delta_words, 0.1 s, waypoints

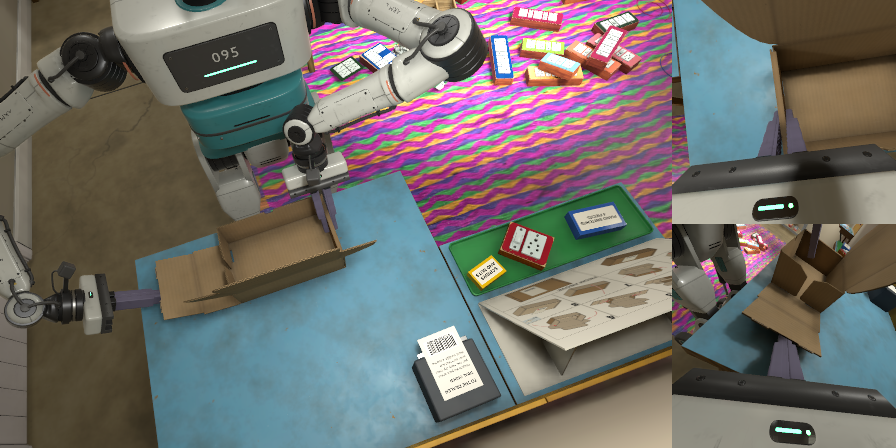R -457 898 288, 76 59 27, 51 -29 -81, 0. L -94 881 440, 11 93 -36, -95 -1 -32, 9. Base. Camera 917, -8 89 45, 100 9 0

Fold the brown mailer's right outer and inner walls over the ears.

R right 4 down 1 near 3 tipaway 9 cw 6 open 4 L left 1 down 1 cw 1 tipright 1 close 2 B500500500
